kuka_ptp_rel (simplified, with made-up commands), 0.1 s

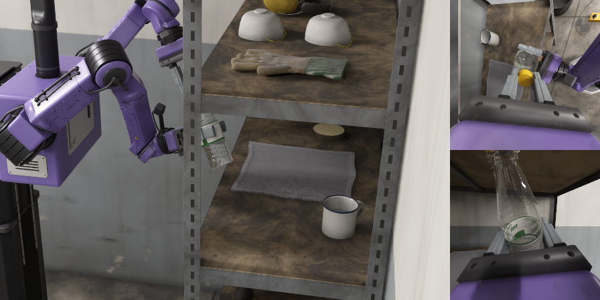R joints 136 -6 42 124 -31 146 77, 508 -45 211, 92 -13 38, -22 -96 20, 59. L joints 142 29 81 105 91 86 -40, 437 -10 306, 44 -27 -86, -89 -2 -45, 30. Torso joints 760. Camera 829 -1755 979, -15 89 -43, 98 18 2

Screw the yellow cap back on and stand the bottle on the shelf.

R: GRIP(54.5)
L: PTP_REL {A1 -0.09, A2 -0.06, A3 0.08, A4 -0.08, A5 -0.09, A6 0.19, A7 -11.94}
L: GRIP(22.8)
